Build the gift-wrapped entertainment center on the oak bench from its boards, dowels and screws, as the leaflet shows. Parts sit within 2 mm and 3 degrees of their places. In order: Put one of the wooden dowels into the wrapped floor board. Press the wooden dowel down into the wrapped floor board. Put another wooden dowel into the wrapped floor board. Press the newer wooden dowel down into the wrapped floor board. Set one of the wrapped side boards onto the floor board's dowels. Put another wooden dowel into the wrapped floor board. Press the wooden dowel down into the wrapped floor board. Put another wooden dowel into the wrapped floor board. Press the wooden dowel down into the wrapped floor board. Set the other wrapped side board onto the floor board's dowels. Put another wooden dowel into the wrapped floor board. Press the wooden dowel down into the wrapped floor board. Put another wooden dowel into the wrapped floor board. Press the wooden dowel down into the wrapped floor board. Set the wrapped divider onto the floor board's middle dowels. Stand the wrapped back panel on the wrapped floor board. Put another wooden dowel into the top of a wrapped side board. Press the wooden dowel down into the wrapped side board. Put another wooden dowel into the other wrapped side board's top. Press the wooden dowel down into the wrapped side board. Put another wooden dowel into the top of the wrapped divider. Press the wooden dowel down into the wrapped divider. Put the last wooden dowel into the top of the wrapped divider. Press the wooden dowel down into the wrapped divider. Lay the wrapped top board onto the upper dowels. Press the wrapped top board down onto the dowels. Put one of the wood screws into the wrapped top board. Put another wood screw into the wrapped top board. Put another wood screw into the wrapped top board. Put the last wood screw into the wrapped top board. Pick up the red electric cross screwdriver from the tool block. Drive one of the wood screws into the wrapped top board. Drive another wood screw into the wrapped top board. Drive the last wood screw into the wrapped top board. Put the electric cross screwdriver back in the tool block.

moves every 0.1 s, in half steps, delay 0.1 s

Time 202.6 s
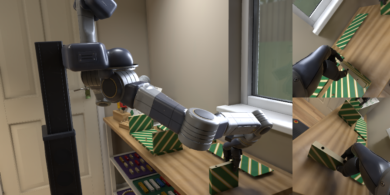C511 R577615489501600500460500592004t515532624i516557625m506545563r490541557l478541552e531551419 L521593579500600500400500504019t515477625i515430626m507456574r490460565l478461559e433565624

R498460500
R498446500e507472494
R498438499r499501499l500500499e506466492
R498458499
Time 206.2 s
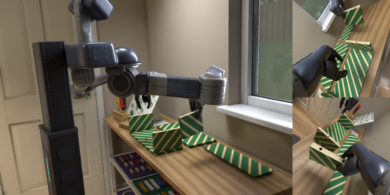C511 R555581562502600499450502586004t515532624i516557625m506545563r490543556l478541551e551533465 L491577610505600503404504529019t515477625i515430626m507456574r490460565l478461559e394554634

R463482597499506502500 L468472493507534494500
R459488596499506502500 L469478491507532494500
R455496597500506502500e497492589 L473484490506532492500
R452502594500506502500e491492591 L478488493508534492500
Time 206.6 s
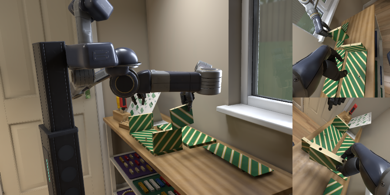C511 R547578584499600497453502588004t515532624i516557625m506545563r490543556l478541551e553529485 L485572609510599506415506552019t515477625i515430626m507456574r490460565l478461559e389553632

R448510591500504502500e484504588 L481494496509534494500
R442518586501504504500e479512583 L484502500509532494500
R439526580501506504500e474512582 L488506503508530492500
R436532575501506504500e471512575 L494512508510530491500
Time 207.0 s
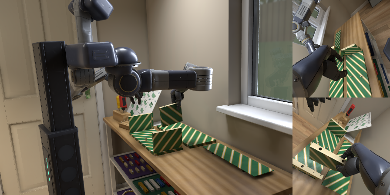C511 R535581604497600497456501590004t515532624i516557625m506545563r490543556l478541551e550529504 L481571609518598509431506572019t515477625i515430626m507456574r490460565l478461559e387555630

R430538568501504504500e466518574 L496518511511528493500
R428542562501504504500e464520564 L501522514511526493500
R427544556501504504500 L506526515511526493500
R429546548499504502500 L511532520511526493500
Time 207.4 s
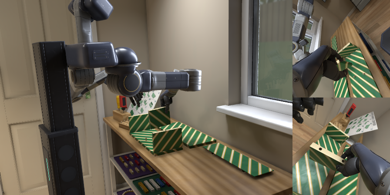C511 R520590620494600497459501591004t515532624i516557625m506545563r490543556l478541551e543532520 L481575613526596512448504586019t515477625i515430626m507456574r490460565l478461559e388557629

R437542540500504502500 L512534524511524493500
R462530521 L512534516507514496500
R488518503 L512532505
R501512496 L510530500e508506498
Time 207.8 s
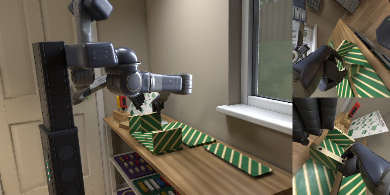C511 R509598628492600496461501592004t515532624i516557625m506545563r490543556l478541551e535537530 L484583617531594513461500592019t515477625i515430626m507456574r490460565l478461559e390561629

R501512496 L510526500
L504516501
hold
hold
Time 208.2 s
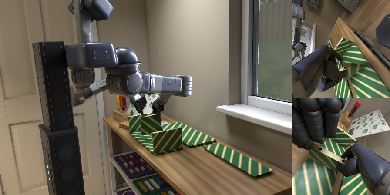C511 R509601628492600497461500592004t515532624i516557625m506545563r490543556l478541551e535539530 L486588618531594513461500592019t515477625i515430626m507456574r490460565l478461559e391562628

R499498496
hold
L501498496
R501496496
R501496494
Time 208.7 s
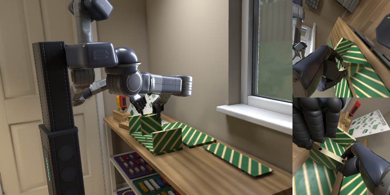C511 R509601628492600497461500592004t515532624i516557625m506545563r490543556l478541551e535539530 L486588618531594513461500592019t515477625i515430626m507456574r490460565l478461559e391563628

hold
hold
hold
R500504500499500502500 L500510500
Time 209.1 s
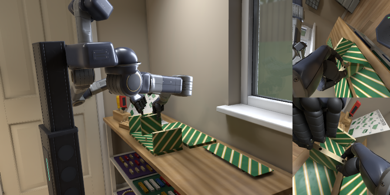C511 R509601627492600497461500592004t515532624i516557625m506545563r490543556l478541551e535539529 L486588618531594513461500592019t515477625i515430626m507456574r490460565l478461559e391563628

R500508502497500505500 L500522502
R499510502495502505500 L504528501
R499508502497502505500 L509532502502500500500
L513540503
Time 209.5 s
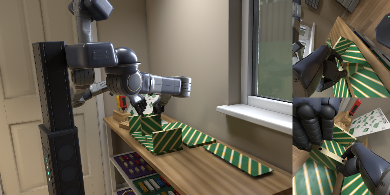C511 R509603628490599494462501592004t515532624i516557625m506545563r490543556l478541551e534540531 L487592618531594513461500592019t515477625i515430626m507456574r490460565l478461559e391565626

L515544503
L513540503e512510497
L511532502e508506500
L506518501
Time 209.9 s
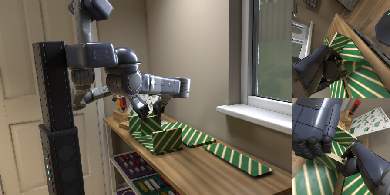C511 R509603628489599494462501592004t515532624i516557625m506545563r490543556l478541551e533541531 L490602620531594514461500592019t515477625i515430626m507456574r490460565l478461559e393568625

R499498496
hold
hold
hold
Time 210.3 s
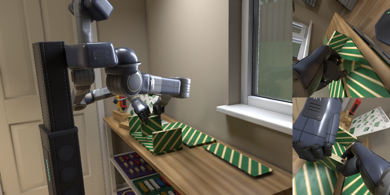C511 R509603628489599494462501592004t515532624i516557625m506545563r490543556l478541551e533541531 L491604620531594514461500592019t515477625i515430626m507456574r490460565l478461559e394568625

hold
L499498494
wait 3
Lt500493500i500507500
hold
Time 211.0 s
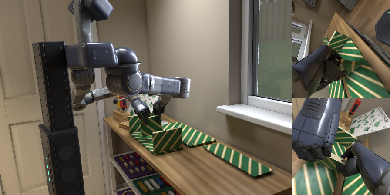C511 R509603628489599494462501592004t515532624i516557625m506545563r490543556l478541551e533541531 L490604620531594514461500592019t515477625i515430626m507456574r490460565l478461559e394569625

Lt500493500i500507500
Lt500494500i500507500
Lt500495500i500507500
Lt500495500i501508500
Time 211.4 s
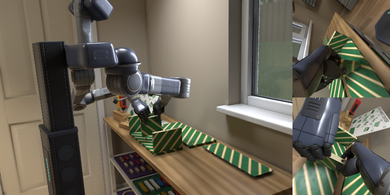C511 R509603628489599494462501592004t515532624i516557625m506545563r490543556l478541551e533541531 L490604620531594514461500592006t515468625i515438626m507456574r490460565l478461559e394569625

Lt500494498i501508497
Lt502483494i503518493m500500497r500499498l501499498
Lt503472488i505526487r500500497
Lt503470487i505528486m500500497r500500497l501499497
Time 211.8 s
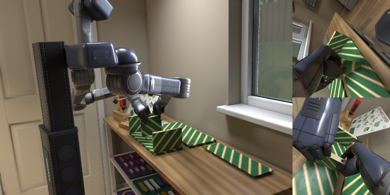C511 R509603628489599494462501592004t515532624i516557625m506545563r490543556l478541551e533541531 L490604620531594514461500592004t515468625i516442626m507456573r490460565l479461559e394569625

Li506529486m500500497r500500497
Lm500500497r500500497l500500498
Lm500500497r500500497l500500498
R500496498498500500500 Lm500500497l500500498
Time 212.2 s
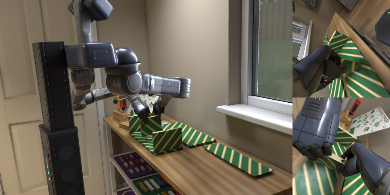C511 R509603628489599494462501592004t515532624i516557625m506545563r490543556l478541551e533541531 L490604620531594514461500592002t515466624i516442626m507456569r490460561l479460555e394569625

Re496490507 Lm500500497r500499497l500499498
hold
R499498496 Lt504471488m500500497r500499498l500499498
hold
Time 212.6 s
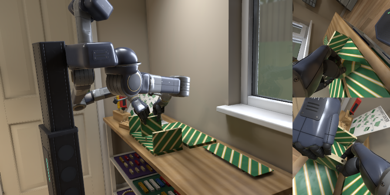C511 R509603628489599493462502592004t515532624i516557625m506545563r490543556l478541551e533540532 L490604620531594514461500592002t515466624i516442626m507456566r490459558l478459553e394569625

R501500498499500502500 L500500498499500502500
R502506500496498507500 L501502498496500507500m500499498r500499499l500499499
R500510500494498508500 L501504498494498508500
R500510498 L500506498
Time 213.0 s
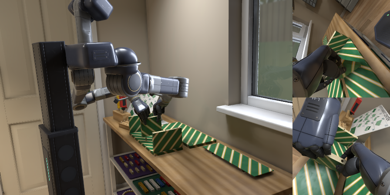C511 R509605628486599491461503592004t516532624i516557625m506545563r490543556l478541551e532541533 L491605620528595512461501592003t515466624i516442626m507455563r490458557l478458551e395568626

R499506496 L500506498r499499499
L499504496
R501500496 L499504496
R500502498 L500504498
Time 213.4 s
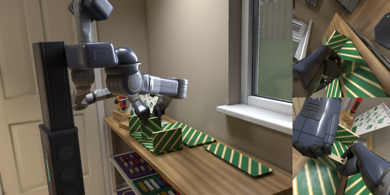C511 R509606628485598490461503592004t516532624i516557625m506545563r490543556l478541551e530542534 L491606620527596511460501592003t515466624i516442626m507455562r490457556l478458551e395568626

R500504498 L500504498
R499504496 L499504496
R499502496 L499504496
hold
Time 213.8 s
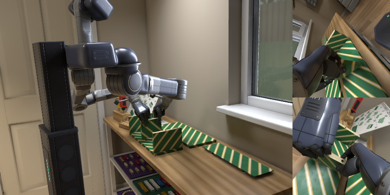C511 R509608628485598490461503592004t516532624i516557625m506545563r490543556l478541551e530543534 L491607620528596511460501592003t515466624i516442626m507455562r489457556l478458551e395569625

hold
R500508498 L500510498
R500516498 L500518498
R499522496 L500522498
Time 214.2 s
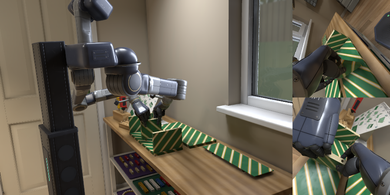C511 R509608628485598490461503592004t516532624i516556625m506545563r490543556l478541551e530543534 L491608620528595511460501591003t515466624i516442626m507455562r489457556l478458551e395569625

R499528496 L500528498500502502500
R500532498 L500534498
R499536496 L500538498
R499540496 L502536500
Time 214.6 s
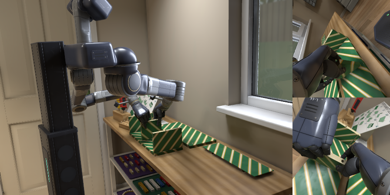C511 R509610629485598491461502592004t516531624i516555625m506545562r490543556l478541551e528545535 L490611619528595511460501592003t513466624i516442626m507455562r489457556l478458551e396571624

R499544496 L500536500
R501546494 L500540500
R501546494 L500540502
R501548494 L500540502
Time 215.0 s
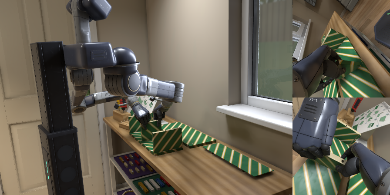C511 R509612629485599492461501592005t516530624i516554625m507546561r490543556l478541551e527546536 L491612619529595512460501591004t513467624i516443625m507454561r489457556l478458551e396572623

R501548494 L500542502
hold
hold
hold
R503534493t501516495i503487495m500500502 L501528504t502484495i502514495m500500502e500500500
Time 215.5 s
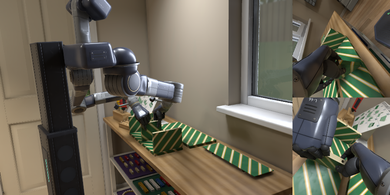C511 R509613629485599492461502592005t516529625i516554624m507546560r490543556l478541551e526547536 L491613619529595512460501591004t513468625i516444625m507454560r489457556l478458551e396572623

R503522493t500501500i500500501m500500501 L499518502t500499500i500500501m500500501e501496504
R501512494t500498500i499501500 L500510502t500502500i500499500
R500502492t500498500i499502499 L500502502t500503500i500498499
R502496491t500497500i499503499m500500501 L499496502t501503500i500497499
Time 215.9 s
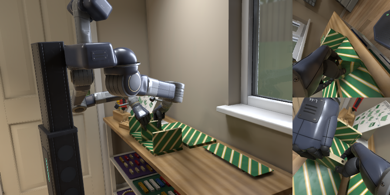C511 R509613629485598491461503592008t516527625i517555625m507546560r490543556l478541551e527546535 L491613619528596511460501592007t513470625i516442626m507454560r489457556l478458551e396571624

R501490494t500494500i499510500m500500502r500499502l500499501 L499488502t501506499i499491499m500500502r500501502l500501501
R501476494i499515500m500498508r500500504l501497503e509482496 L498474500t501506500i499487500m500502507r501503503l501502505
R499460494t499498500i499512501m500498507r500499504l501498505 L499460496t501504500r500502506l500501503
R497444497i499505501m500499506r501497504 L499448496i500496500m500502508r500501504l501501505
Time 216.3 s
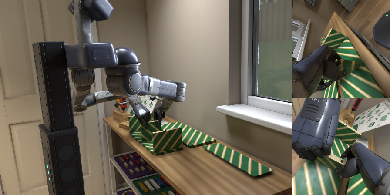C511 R510610629485598490461503592018t516522625i515565625m507545563r490542558l478540552e529544534 L491610620527596511460501592017t514476624i515433625m507454563r490459558l478459553e396570625

R497440497m500500506r500498504 L499442496t501500500m499500506l501501504
R499462496t500501500i500499500m500500506r500499505l500500502 L499462496m499500505r500500502
R499488496m500499504 Lr500500502l500501502
Rm499500502l501500502 Lm500500502r500500502
